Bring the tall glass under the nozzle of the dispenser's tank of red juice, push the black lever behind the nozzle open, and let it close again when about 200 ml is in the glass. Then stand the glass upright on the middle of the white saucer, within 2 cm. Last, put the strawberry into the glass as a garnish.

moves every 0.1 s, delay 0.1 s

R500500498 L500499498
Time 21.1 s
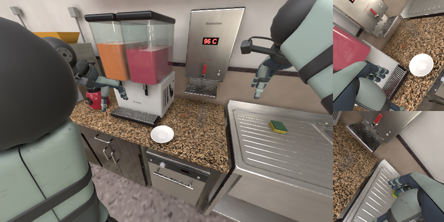C535 R573536331499600500551500586081t513490603i518589604m503590605r489590602e549519247 L451554339500600499450499413081t513510603i518411604m503411605r489410602e471506266

L503500500500500499500
L506502502500499497500
L512506507499497494500
L519510512499496490500
L526513516499494486500
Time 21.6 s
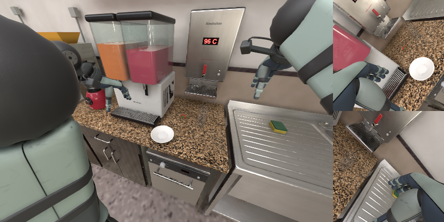C535 R573536331500600500551500586081t513490603i518589604m503590605r489590602e549519247 L455556342507600498452502412081t513510603i518411604m503411605r489410602e471506267

L530516519498493483500
L533517521498493482500
L534518522498493482500
L534518521499493482500
L534518521499493482500
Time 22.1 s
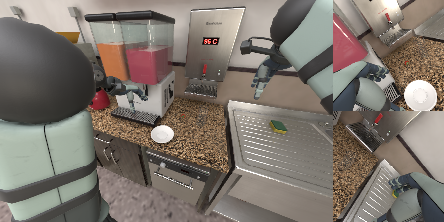C535 R573536331500600500551500586081t513490603i518589604m503590605r489590602e549519247 L474566355540592498468512406081t513510603i518411604m503411605r489410602e470508276

L534518521498493482500e504508523
L533518521498492482500e505510525
L534519521498492482500e505511525
L535519521498493482500e505513525
L534518520499493482500e505514526
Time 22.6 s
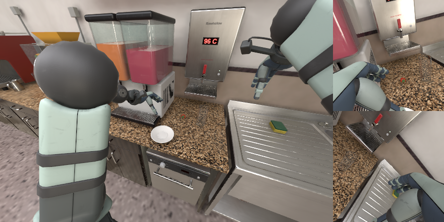C535 R573536331499600500551500586081t513490603i518589604m503590605r489590602e549518247 L491575366565576502484516403081t513510603i518411604m503410605r489410602e472512286

L534518520499492481500e506516526
L534519520498492482500
L535520521498493482500
L535519521498493482500
L535519520498492482500
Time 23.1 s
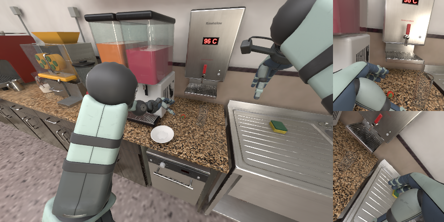C535 R573536331499600500551500586081t513490603i518589604m503590605r489590602e549518247 L510585378586550510503515401081t513510603i518411604m503410605r489410602e475520300

L535519519498492482500
L536519518498492481500
L537520518498492481500
L537520517499493482500
L534519514499493484500
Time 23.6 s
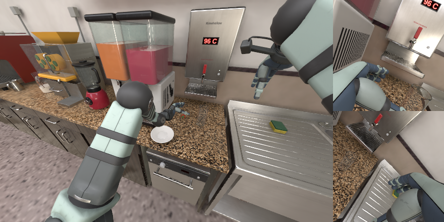C535 R572536331500600500551500586081t513490603i518589604m503590605r489590602e549518246 L529595390596520522521507402081t513510603i518411604m503410605r489410602e480534311

L531517510498494486500
L524512506498495489500
R500499497 L516507503499497492500
L508503501500498496500
hold
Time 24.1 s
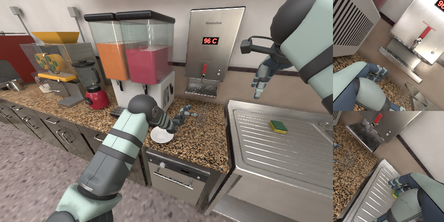C535 R572536331499600500551500586081t513490603i518589604m503590605r489590602e549518246 L542601395595500530530500405081t513510603i518411604m503410605r489410602e482547319

hold
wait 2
L500499498
L500498497
hold
hold
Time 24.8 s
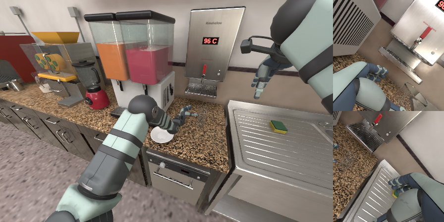C535 R572536331499600500551500586081t513490603i518589604m503590605r489590602e549518246 L542601395595500531531500405081t513510603i518411604m503410605r489410602e482547319

hold
L504500500
L509501501
L515501504
L521501506
L523501506
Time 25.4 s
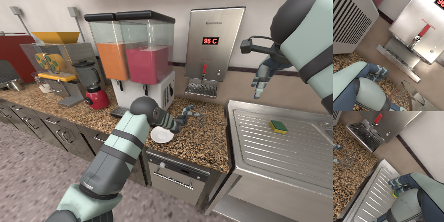C535 R572536331500600500551500586081t513490603i518589604m503590605r489590602e549518246 L546602397595500531531500405081t513510603i518411604m503410605r489410602e483549320

L524500506
L523500505
L521499505t500499501i500502501m500502500r500502500
L516498503t500496501i500505501m500505500r500505500
L511499501t500490503i500505502m500503501r500505500
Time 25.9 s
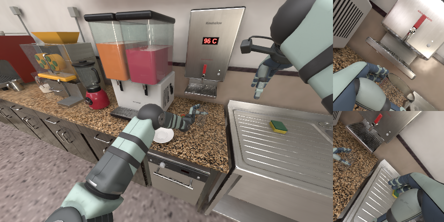C535 R572536331499600500551500586081t513490603i518589604m503590605r489590602e548518246 L559602401595500531531500405081t513509604i518413605m503412605r490412602e488557321

L505499500t500497501i500501500m500501500r500501500
Lt500497501i500501500m500501500r500501500
Lt500502500
L500499498t500500499m500501500r500502500
Lt500497500i500504500m500504500r500505500
Li500505500m500505500r500505500
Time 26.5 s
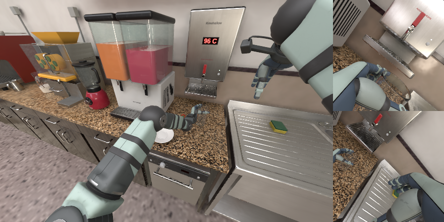C535 R572536331499600500551500586081t513490603i518589604m503590605r489590602e549518246 L560603401595500531531500405077t513505605i518416605m503415605r490415602e489558321

Lt500496500r500505500
Lt500496500i500504500m500505500r500505500
Li500504500m500505500r500505500
Lt500497500i500504500m500505500r500505500
Lt500497500i500504500m500505500r500505500
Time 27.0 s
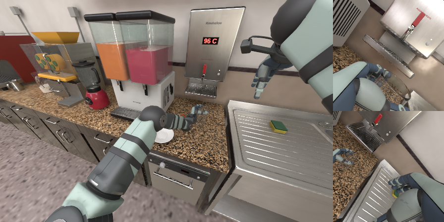C535 R572536331499600500551500586081t513490603i518589604m503590605r489590602e549518246 L560603401595500531531500405062t513499605i518424606m503423605r490424602e489558321

Lt500497500i500504500m500505500r500505500
Lt500497500i500504500m500505500r500505500
Lt500502500i500499500m500505500r500499500
Lt500499500i500499500m500500499r500501500
Lt501483500i500508500m500503500r500502500
Lt502465495i500519498m500508498r500505500
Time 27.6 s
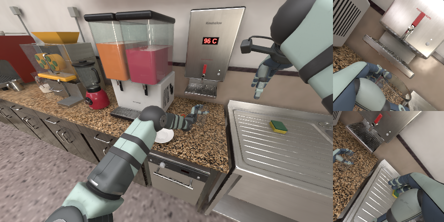C535 R572536331499600500551500586081t513490603i518589604m503590605r489590602e549518246 L560603401595500531531500405059t513499605i518426606m504428605r490427602e489558321

Lt503456489i499525496m500513498r500506500
Lt503459490r500507500
Lt503460489i499527495m500516497r500508499
Lm500517497
hold
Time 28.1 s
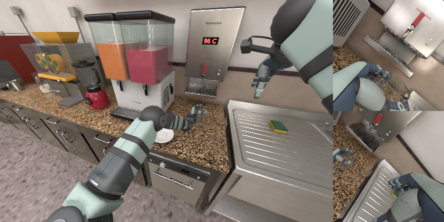C535 R572536331499600500551500586081t513490603i518589604m503590605r489590602e549518246 L560602401595500531531500405052t514492605i517428605m503428605r489427602e489558321

L500498499m501516497
L500494499t501459488r501508500
L499487498
L495475498e497483495
L489466497500498500500
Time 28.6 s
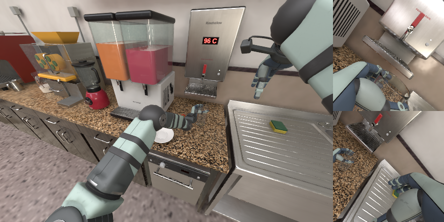C535 R572536331499600500551501586081t513490603i518589604m503590605r489590602e548518246 L560601401595500531531500405052t514493604i517428605m503428605r489428602e488556320

L475465495500495500500
L460471493499493501500
L450483493499491501500
L446491493499490501500
L445496493499490501500
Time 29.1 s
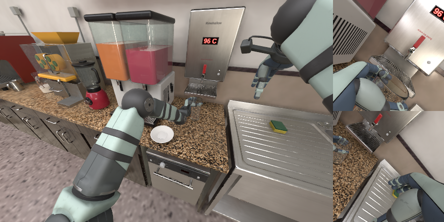C535 R572536331499600500551500586081t513490603i518589604m503590605r489590602e549518246 L542587399591501541541499409051t513493604i516429605m503429605r489429602e474537316

L446496493499490501500e475483494
L447496493499491501500
L447495492499491501500
L447495492499490501500
L447496493499490501500
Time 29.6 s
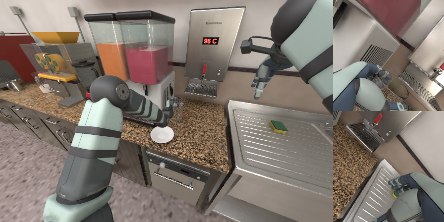C535 R572536331499600500551501586081t513490603i518589604m503590605r489590602e549518246 L515586396583504555555498417051t513493604i516429605m503429605r489429602e463530312

L446496493499490501500
L447496493499490501500e478491489
L447495493499490501500t501459489i501526495
L448495494499490501500
L447495498499490501500
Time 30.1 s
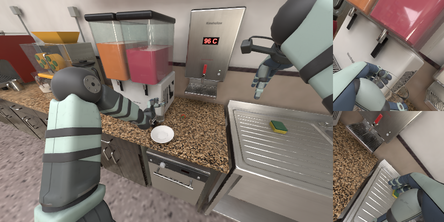C535 R573536331499600500551500586081t513490603i518589604m503590605r489590602e549518246 L487584393572507569569497428051t513493604i517429605m503429605r489429602e449524306

L449496504499489501500
L457497512499490501500
L468497517499491501500
L482497516500494501500
L492497511500496501500
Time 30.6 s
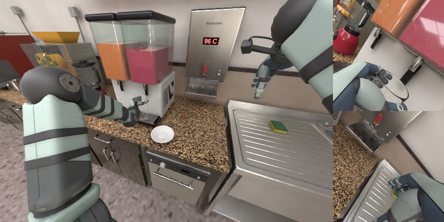C535 R573536331500600500551500586081t513490603i518589604m503590605r489590602e549518246 L463583398558510581581497442051t511493604i518429605m504429605r490428602e440524303

L497498505
Lt504459489i499525495r500507499
hold
hold
L501498498
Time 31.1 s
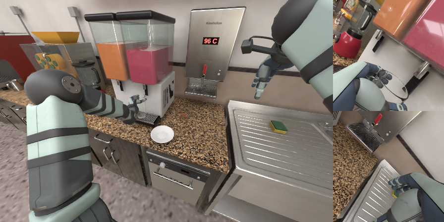C535 R573536331499600500551500586081t513490603i518589604m503590605r489590602e549518246 L460583401555510583583498445051t512493604i517429605m504429605r489428602e440525304

hold
L503497500
L505496504499500501500e507501504
L508496509499500502500
L510495514499500502500
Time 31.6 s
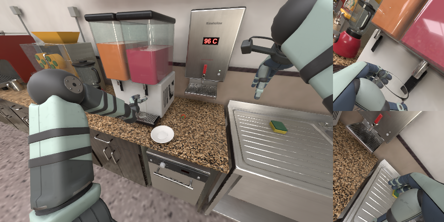C535 R573536331500600500551500586081t513490603i518589604m503590605r489590602e549518246 L461583403555511583583498445051t512493604i517429605m503429605r489428602e441525305

L510496516499500502500
L508497515
L506498512
L505497509
L504497507
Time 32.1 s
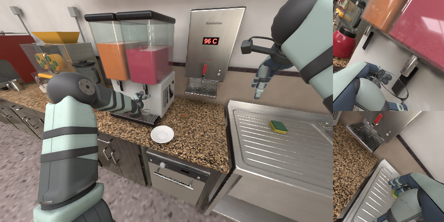C535 R573536331499600500551500586081t513490603i518589604m503590605r489590602e549518246 L465583411555513583583499445051t512493604i517430605m503429605r489428602e445528309

Lt505459489m500514497r500508499
hold
hold
hold
hold
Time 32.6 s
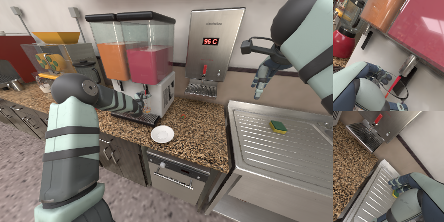C535 R573536331500600500551500586081t513490603i518589604m503590605r489590602e549519247 L465583413555513583583499445050t512493604i516430605m503430605r489429602e445529311

L503497503
L503497504
L504497505
L504497506
hold
